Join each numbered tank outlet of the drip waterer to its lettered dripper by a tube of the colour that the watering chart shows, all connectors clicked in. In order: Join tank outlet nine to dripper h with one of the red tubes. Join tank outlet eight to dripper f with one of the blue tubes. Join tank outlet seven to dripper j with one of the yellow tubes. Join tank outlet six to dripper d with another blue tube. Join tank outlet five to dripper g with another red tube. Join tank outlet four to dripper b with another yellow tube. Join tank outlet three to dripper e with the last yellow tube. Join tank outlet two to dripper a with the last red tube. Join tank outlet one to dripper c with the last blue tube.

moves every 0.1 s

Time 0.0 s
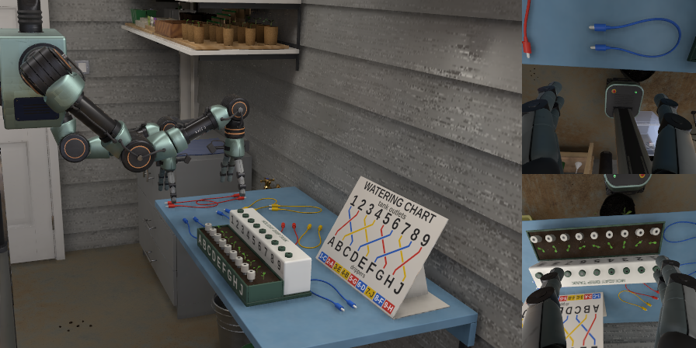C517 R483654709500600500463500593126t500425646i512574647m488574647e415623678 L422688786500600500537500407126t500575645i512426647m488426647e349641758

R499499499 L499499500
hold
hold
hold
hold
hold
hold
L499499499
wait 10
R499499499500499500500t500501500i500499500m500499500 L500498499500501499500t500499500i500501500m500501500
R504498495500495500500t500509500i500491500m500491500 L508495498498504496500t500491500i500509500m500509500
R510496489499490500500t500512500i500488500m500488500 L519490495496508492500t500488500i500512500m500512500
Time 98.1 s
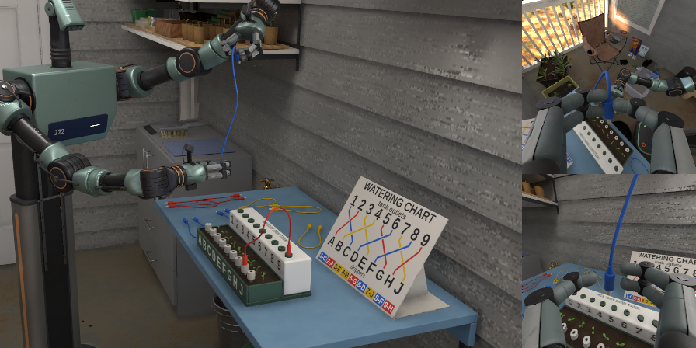C517 R476633687571498570570491429028t500477630i512522631m488522631e366642688 L484558701467560427409500541006t500513628i512491630m488489630e447571774

hold
hold
R500499501498500501500
R501499502497500503500
R502499503496500504500
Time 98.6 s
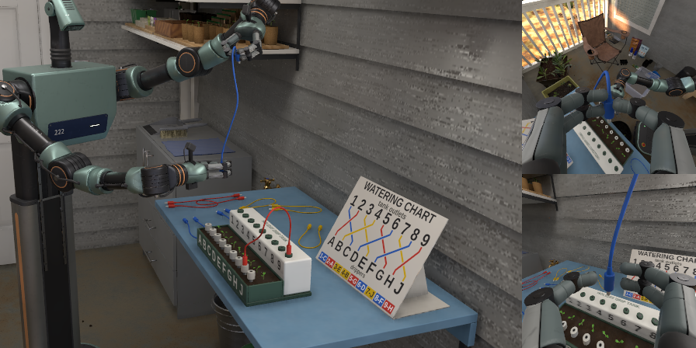C517 R476634687571502570570491429028t500477630i512522631m488522631e367641688 L484558701467560427409500541006t500513628i512491630m488489630e447571774

R501500503496500504500
R500499501497500502500
hold
hold
hold
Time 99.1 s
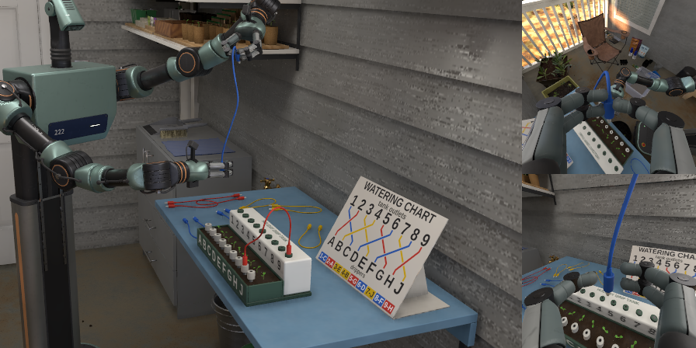C517 R477634687571506570570490430028t500477630i512522631m488522631e367640688 L484558701467560427409500541006t500513628i512491630m488489630e447571774

R499499501t500506500i500495500m500495500
R499500501
R499500501499500500500i500495500m500495500
Rt500503500i500495500m500495500
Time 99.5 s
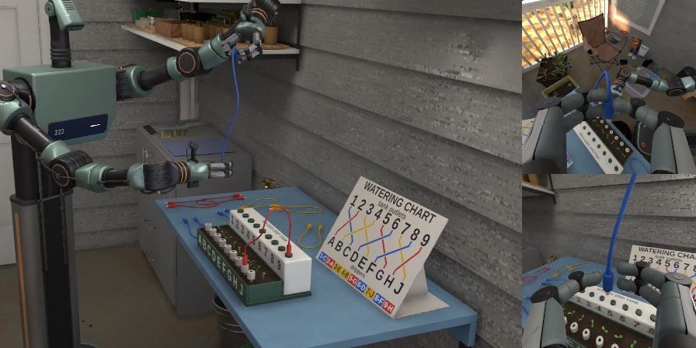C517 R478634687571507570570490430017t500482630i512517631m488517631e368640688 L484558701467560427409500541006t500513628i512491630m488489630e447571774

Rt500502500i500495500m500495500
Rt500503500i500495500m500495500
Rt500503500i500495500m500495500
Rt500504500i500495500m500495500
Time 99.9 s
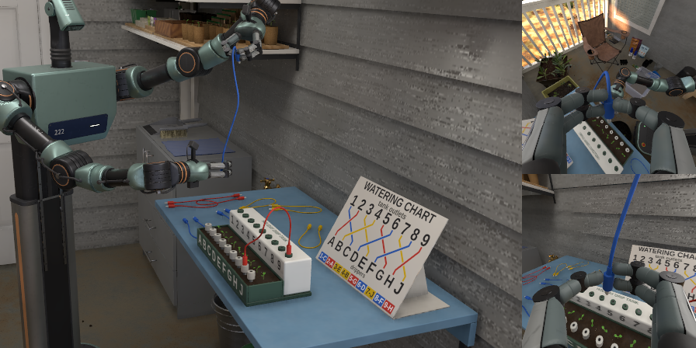C517 R478634687571507570570490430010t500485630i512511631m488512631e368639688 L484558701467560427409500541006t500513628i512491630m488489630e447571774

Rt500500499i500499500m500499500
Rt500506496i500495497m500495497
Rt500511493i500491495m500491495
Rt500515491i500488493m500488493
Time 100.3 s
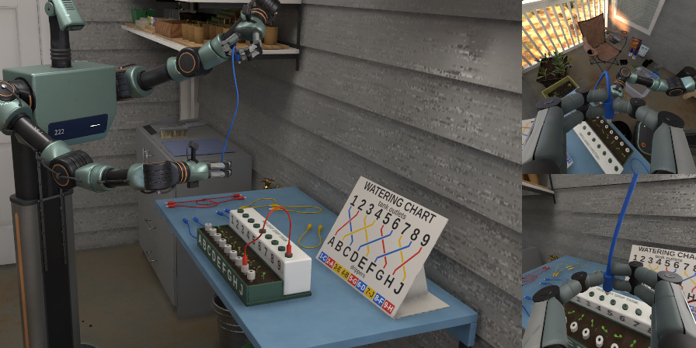C517 R478634687571507570570490430007t500486629i512510630m488511631e368639688 L484558701467560427409500541006t500513628i512491630m488489630e447571774

hold
hold
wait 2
L496500503
hold
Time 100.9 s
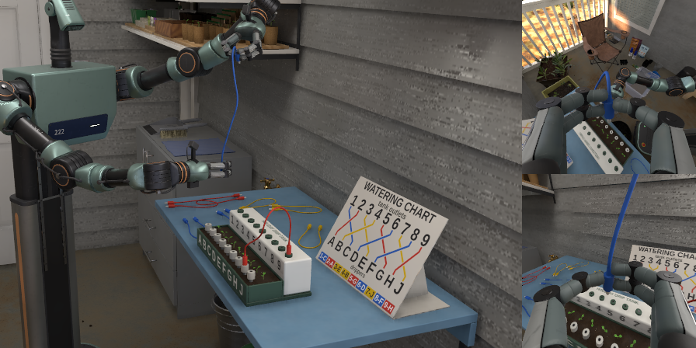C517 R478634687571507570570490430006t500487629i512509630m488511631e368639688 L484558701467560427409500541006t500513628i512491630m488489630e447571774

hold
hold
L497500501
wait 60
Lt500493496i500504497m500506496
Lt500504501i500494500m500496499
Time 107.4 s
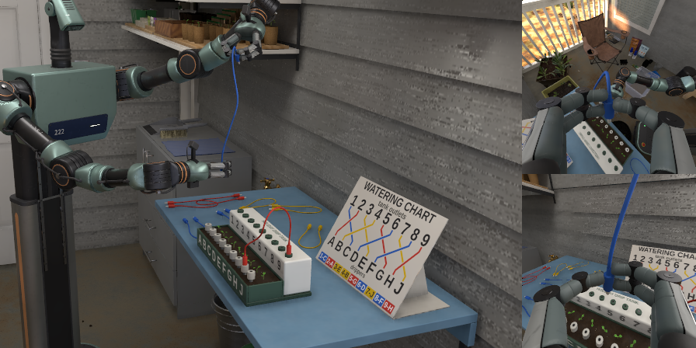C517 R478634687571507570570490430006t500487629i512509630m488511631e368639688 L484558701467560427409500541006t500513629i512491630m488489630e447572774

Lt500510501i500489500m500490500
Lt500511501i500488500m500490500
Lt500507501
Lt500502500i500496500
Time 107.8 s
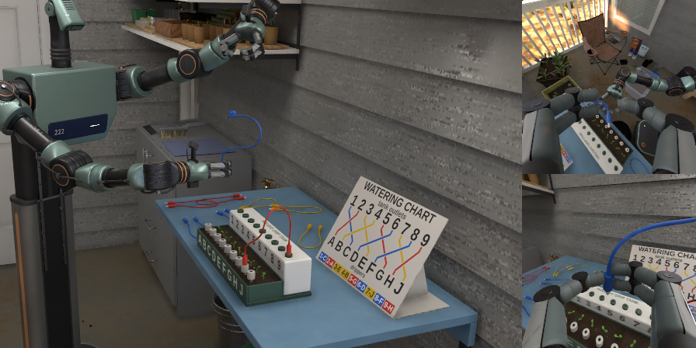C517 R478634687571507570570490430006t500487629i512509630m488511631e368639688 L484558701467560427409500541027t500523630i512479630m488479630e447572774

hold
hold
hold
R498497500 L498500501499500500500m500501500
